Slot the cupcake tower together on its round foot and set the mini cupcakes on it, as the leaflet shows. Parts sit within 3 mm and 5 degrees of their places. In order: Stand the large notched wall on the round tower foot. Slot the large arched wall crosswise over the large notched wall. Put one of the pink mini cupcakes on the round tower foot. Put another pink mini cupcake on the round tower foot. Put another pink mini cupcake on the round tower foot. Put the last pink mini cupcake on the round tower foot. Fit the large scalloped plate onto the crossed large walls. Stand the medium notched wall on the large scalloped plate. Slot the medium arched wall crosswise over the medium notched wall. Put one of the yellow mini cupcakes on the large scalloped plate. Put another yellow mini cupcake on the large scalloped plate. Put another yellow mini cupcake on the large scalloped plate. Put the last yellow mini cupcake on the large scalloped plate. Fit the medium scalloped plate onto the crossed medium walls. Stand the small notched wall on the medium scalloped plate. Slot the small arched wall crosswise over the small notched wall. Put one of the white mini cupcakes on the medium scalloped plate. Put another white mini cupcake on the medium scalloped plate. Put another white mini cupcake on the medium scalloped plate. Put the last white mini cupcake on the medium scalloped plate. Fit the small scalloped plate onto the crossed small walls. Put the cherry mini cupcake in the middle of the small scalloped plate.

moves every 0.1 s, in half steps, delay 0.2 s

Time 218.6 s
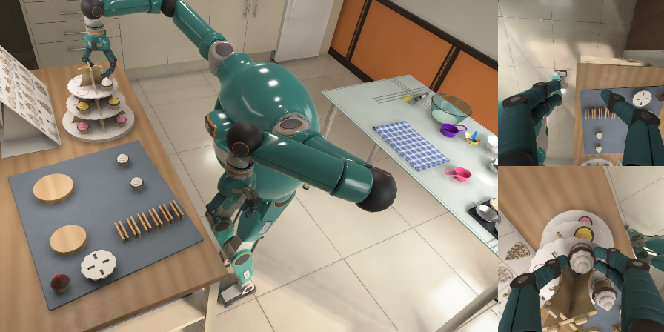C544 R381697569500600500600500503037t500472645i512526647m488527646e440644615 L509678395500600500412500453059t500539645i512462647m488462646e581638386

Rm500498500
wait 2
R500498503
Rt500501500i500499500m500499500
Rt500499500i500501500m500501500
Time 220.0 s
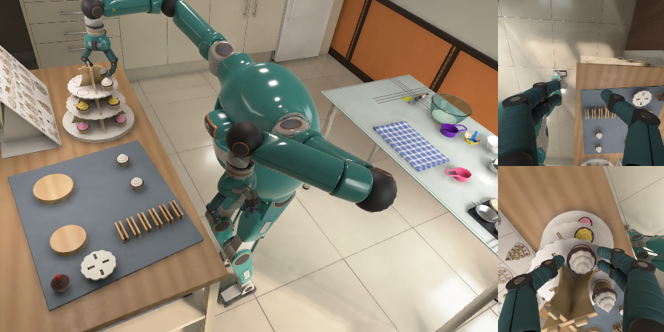C544 R380697569500600500600500503049t500466646i512532646m488533647e440644616 L509678395500600500412500453059t500539645i512462647m488462646e581638386

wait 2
R500474500
R501442498e499484492
R501414498e496480486
R504402493t500498500i500503500m500502500e491476480
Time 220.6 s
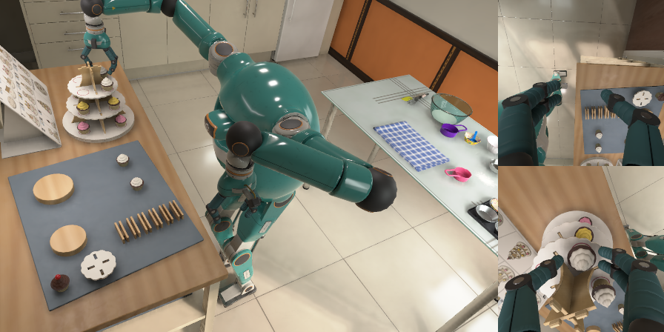C544 R380694569500600500600500503051t500465646i512533646m488534647e440644615 L509678395500600500412500453059t500539645i512462647m488462646e581638386

R514414470501498498500e484486476
R525424445500496500500e480484471
R535474423501494498500e479490469
R541512409500492500500
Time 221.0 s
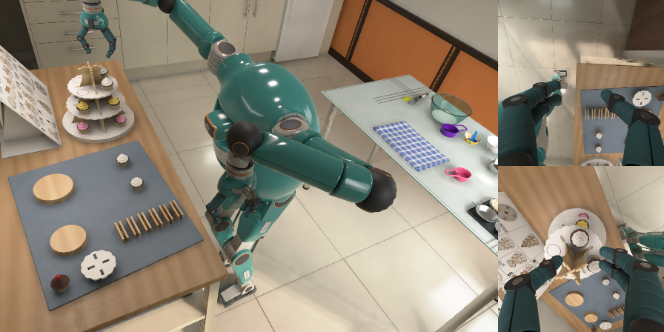C544 R382674565499600500600501504054t500464646i512535646m488535647e438639612 L509678395500600500412500453059t500539645i512462647m488462646e581638386

R544536406500492500500
R543542408498492499500
R541544407498492499500
R541544407498492499500
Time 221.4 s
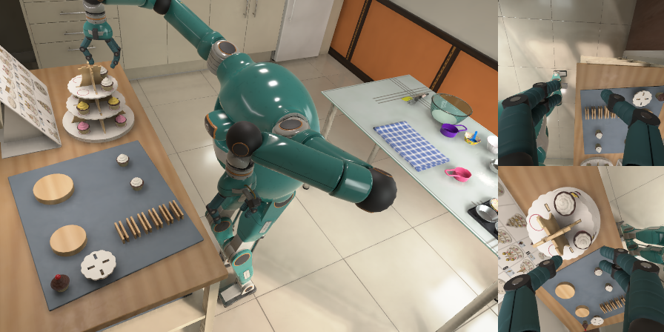C544 R391677546499600500600501510055t500463646i512536646m488535647e434639606 L509678395500600500412500453059t500539645i512462647m488462646e581638386

R543544408500494500500
R543544408500494500500e469504446
R543544408498492499500
R543544408498492499500
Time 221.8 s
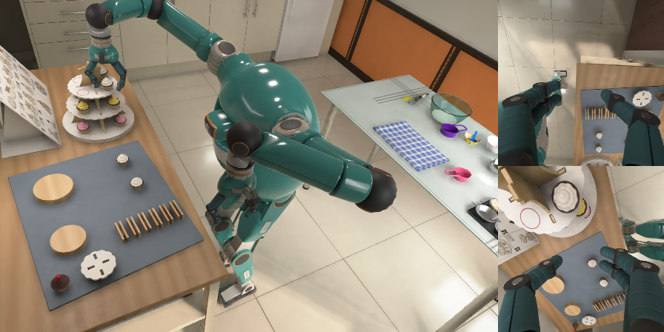C544 R400687526499600501599501515055t500463646i512536646m488535647e427641597 L509678395500600500412500453059t500539645i512462647m488462646e581638386

R540550411498492499500
R538556417500492500500
R531564432500494500500
R525572448498496499500
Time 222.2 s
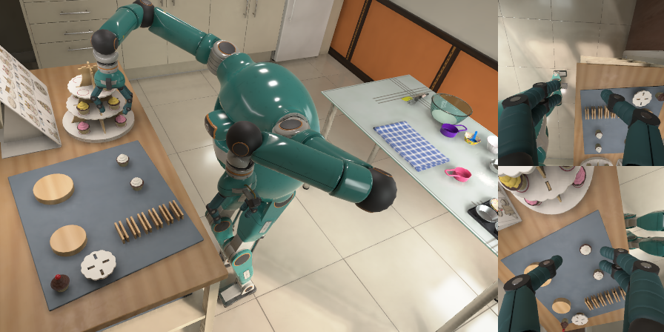C544 R409697507500600500598500521055t500463646i512536646m488535647e420643583 L509678395500600500412500453059t500539645i512462647m488462646e581638386

R515576466
R508578481499498502500e491530482
R504580493e493530489
R503578497
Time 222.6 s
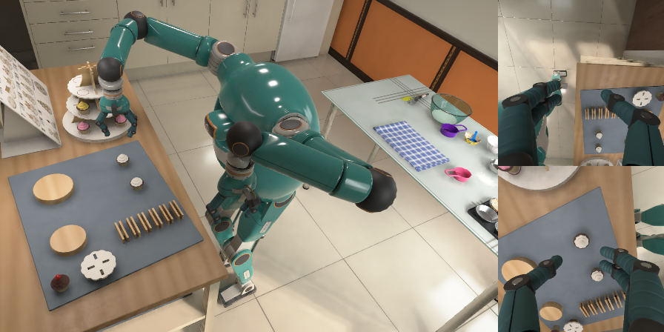C544 R414710497501600500597499523055t500463646i512536646m488535647e416650572 L509678395500600500412500453059t500539645i512462647m488462646e581638386

R500570500
R500556500
R500532500
hold
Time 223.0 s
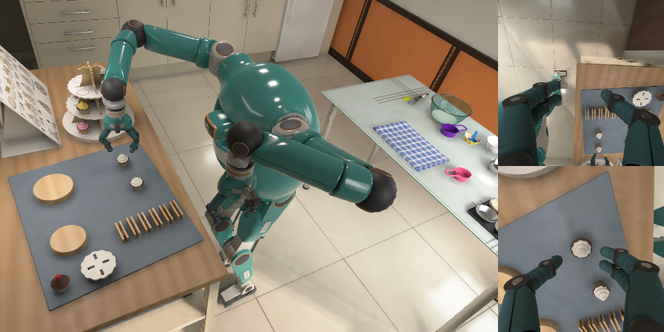C544 R414728496500600500597500524055t500463646i512536646m488535647e414657570 L509678395500600500412500453059t500539645i512462647m488462646e581638386

hold
hold
R499518502
R499534502
R500540503
